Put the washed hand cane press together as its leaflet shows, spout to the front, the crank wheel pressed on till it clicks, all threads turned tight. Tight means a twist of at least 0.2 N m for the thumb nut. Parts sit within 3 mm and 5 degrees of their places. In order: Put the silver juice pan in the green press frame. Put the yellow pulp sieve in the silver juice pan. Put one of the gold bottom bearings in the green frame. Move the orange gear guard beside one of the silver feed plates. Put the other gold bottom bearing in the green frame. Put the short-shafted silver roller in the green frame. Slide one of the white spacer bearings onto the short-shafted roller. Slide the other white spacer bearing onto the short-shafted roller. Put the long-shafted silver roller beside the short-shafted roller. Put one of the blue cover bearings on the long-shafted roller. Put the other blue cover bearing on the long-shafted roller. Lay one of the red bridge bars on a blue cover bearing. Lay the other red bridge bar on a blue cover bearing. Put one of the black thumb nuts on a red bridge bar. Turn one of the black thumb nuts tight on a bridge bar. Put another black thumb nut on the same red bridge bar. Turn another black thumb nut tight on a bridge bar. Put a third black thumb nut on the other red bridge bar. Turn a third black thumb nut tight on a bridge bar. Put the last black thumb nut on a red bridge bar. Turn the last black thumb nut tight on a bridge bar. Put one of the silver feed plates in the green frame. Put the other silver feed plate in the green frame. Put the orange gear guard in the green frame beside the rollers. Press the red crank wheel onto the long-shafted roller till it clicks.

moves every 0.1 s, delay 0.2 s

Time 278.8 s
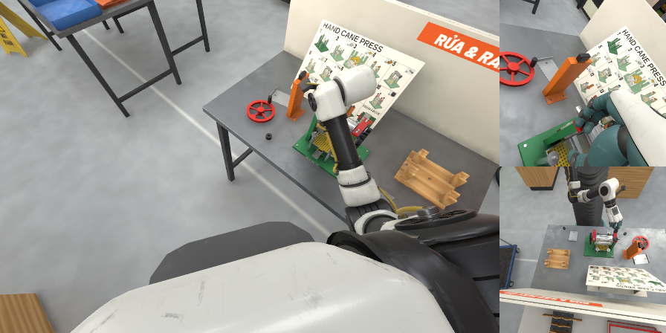C561 R557630373500600501512499599030t515523624i524569625m506567624r490540566l479539560e570622280

R498501514m501507502
R505500514m500508503
R511500511m500510503
R516501506m499510503
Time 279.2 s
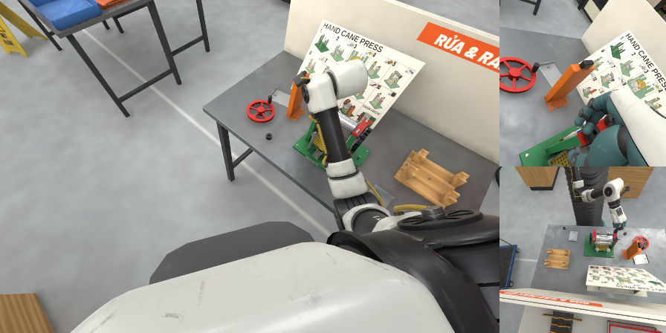C561 R555630378500600501512499599030t515523624i524570625m507566623r490540566l479539560e564622285

R517501501m499507502
R512499498m499501501
Rm500497499
Ri499500500m500495498
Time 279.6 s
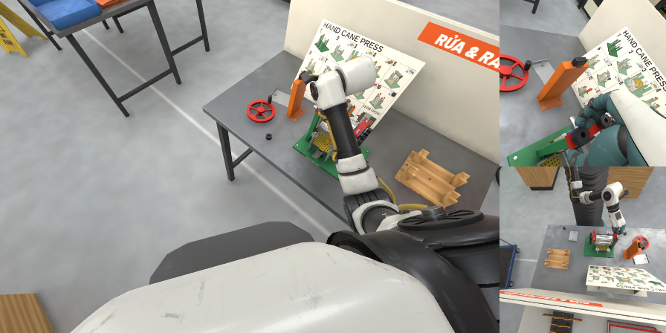C561 R561631380500600500512500599035t515523624i524570625m506577627r490540566l479539560e569620285

Ri499499500
Rm500496499
R506498499i499498500
R513498499m500495500
